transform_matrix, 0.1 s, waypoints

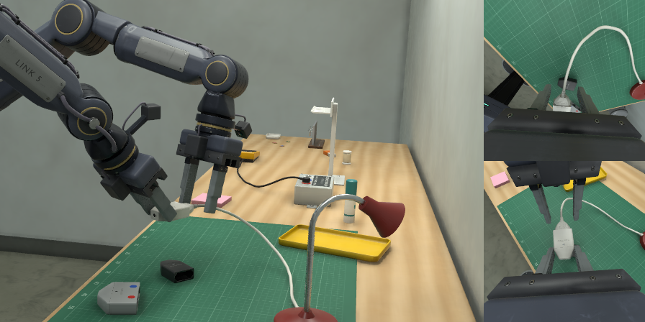R 509 -80 118, 45 45 -77, 70 -71 -1, 39. L 571 -19 116, -18 -18 -97, 72 -69 0, 52. Camera 605 -1149 422, 3 98 -20, 100 -3 4
right matrix: 0.550 0.705 0.449 0.509 0.540 -0.710 0.453 -0.080 0.638 -0.007 -0.770 0.118; gripper: 0.039
left matrix: 0.665 0.724 -0.180 0.571 0.701 -0.689 -0.184 -0.019 -0.257 -0.004 -0.966 0.116; gripper: 0.052

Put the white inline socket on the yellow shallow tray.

right matrix: 0.545 0.709 0.448 0.509 0.542 -0.705 0.457 -0.081 0.640 -0.006 -0.768 0.119; gripper: 0.029
left matrix: 0.661 0.724 -0.196 0.569 0.695 -0.690 -0.203 -0.020 -0.282 -0.002 -0.959 0.116
